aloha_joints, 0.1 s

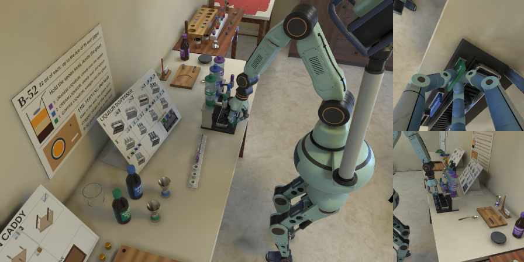R joints 13 21 129 17 15 -29, 390 -85 45, 16 1 -99, 99 0 16, 2, tips 0 -12 146, 5 4 145, -7 4 145. Torso joints 288. Base. Camera 242 1126 1094, 20 -71 -68, -96 -27 0
[0.232, 0.375, 2.244, 0.291, 0.257, -0.504, 0.01, 0.000, -0.012, 0.146, 0.005, 0.004, 0.145, -0.007, 0.004, 0.145, 0.288, 0.000, 0.000, 0.000]

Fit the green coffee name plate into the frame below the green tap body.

[0.232, 0.385, 2.239, 0.300, 0.250, -0.513, 0.00, 0.000, -0.002, 0.141, -0.008, -0.004, 0.137, 0.005, -0.003, 0.137, 0.288, 0.000, 0.000, 0.000]
